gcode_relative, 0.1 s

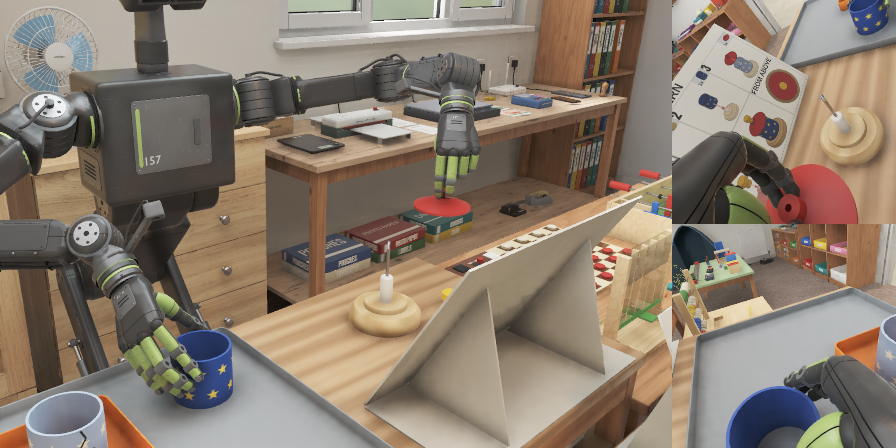R 569 -197 867, 39 60 -70, 84 -55 -1, 96, tips 16 -12 123, 21 104 125, 4 106 125, -12 107 122, -28 105 102. L 522 329 999, 0 0 -100, -71 70 0, 16, tips 15 -30 124, 23 -61 125, 6 -60 124, -10 -43 56, -22 -41 51. Base. Camera 1316 -549 1373, -73 58 -36, 61 79 3

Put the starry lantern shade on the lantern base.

T1 G91 G1 X0.0 Y0.0 Z0.0 A0.0 B0.0 C0.0 S79.3
T1 M100 (thumb) 0.0 15.0 0.0
T1 M100 (index) 0.0 -9.0 0.0
T1 M100 (middle) 0.0 -10.0 0.0
T1 M100 (ring) 0.0 -10.0 0.0
T1 M100 (little) 0.0 -7.0 4.0
T2 G91 G1 X0.0 Y0.0 Z0.0 A0.0 B0.0 C0.0 S0.9
